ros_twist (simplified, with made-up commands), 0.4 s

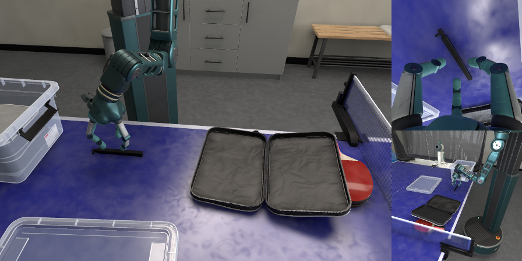R 258 -343 56, 0 0 -100, 26 97 0, 52, tips 0 -34 152, 30 17 152, -30 17 152. Camera 894 -543 601, -60 49 -63, 63 78 0

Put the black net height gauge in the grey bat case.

twist: {linear: {x: 0.002, y: -0.001, z: -0.083}, angular: {x: 0.00, y: 0.00, z: 0.00}}
gripper: {position: 0.038}
thumb: {thumb_x: 0.000, thumb_y: 0.014, thumb_z: 0.000}
index: {index_x: -0.010, index_y: -0.005, index_z: 0.000}
middle: {middle_x: 0.007, middle_y: -0.003, middle_z: 0.000}
